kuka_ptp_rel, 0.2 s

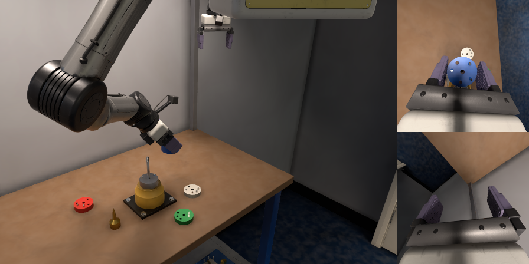R joints 81 14 -100 98 -101 80 -94, 460 19 438, 0 0 -100, 0 100 0, 94. L joints -31 36 -15 111 61 -50 109, 206 222 190, 16 -62 -77, -97 -24 -1, 57. Torso joints 732. Base. Camera -655 354 647, 87 -22 -43, -24 -97 2

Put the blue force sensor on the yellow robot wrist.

L: PTP_REL {A1 -1.62, A2 8.53, A3 0.96, A4 1.60, A5 9.72, A6 -3.41, A7 -10.30}
L: GRIP(47.0)
